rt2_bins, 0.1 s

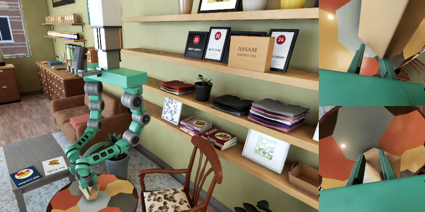R 314 11 779, -18 5 -98, -97 15 18, 36. L 344 198 782, -19 2 -98, -97 16 19, 36. Base. Camera 947 1346 1845, -70 -63 -34, -67 74 0

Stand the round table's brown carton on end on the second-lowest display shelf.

0 129 128 126 129 143 128 168 129 128 127 130 142 129 169 128 128 128
